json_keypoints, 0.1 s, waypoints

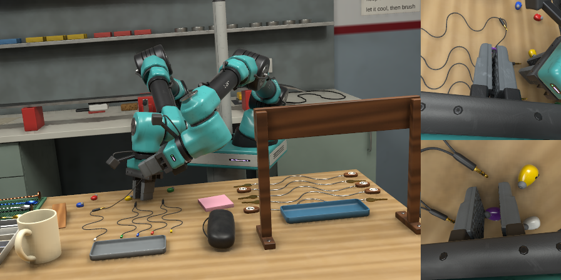R 786 74 16, 19 -6 -98, -28 -96 1, 20. L 868 146 121, 31 -84 -44, -94 -35 0, 4. Camera 1865 780 466, -89 -40 -23, -40 92 -7
{"right": {"points": [762.5, 81.7, 133.4, 791.4, 93.3, 15.8, 780.2, 54.6, 16.1]}, "left": {"points": [830.0, 246.8, 173.3, 856.6, 141.5, 121.0, 878.9, 149.7, 121.0]}}

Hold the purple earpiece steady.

{"right": {"points": [761.9, 81.1, 132.6, 788.2, 82.7, 15.1, 782.6, 63.5, 15.3]}, "left": {"points": [830.0, 246.1, 173.0, 858.0, 141.6, 120.1, 877.1, 148.7, 120.2]}}
